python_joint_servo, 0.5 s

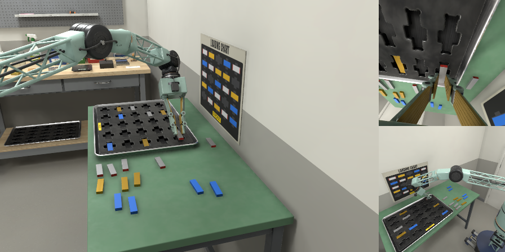R joints -40 75 39 -26 91 -45, 864 503 58, -1 -57 -82, 100 -1 0, 21. Torso joints 227. Base. Camera 534 -812 651, 26 88 -39, 96 -28 0
arm.servo_j([-0.695, 1.307, 0.675, -0.453, 1.584, -0.778])
arm.gripper.move(0.021)
torso.move(0.227)
base.move(0.000, 0.000, 0.000)

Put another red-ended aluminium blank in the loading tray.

arm.servo_j([-0.695, 1.330, 0.667, -0.454, 1.571, -0.772])
arm.gripper.move(0.010)
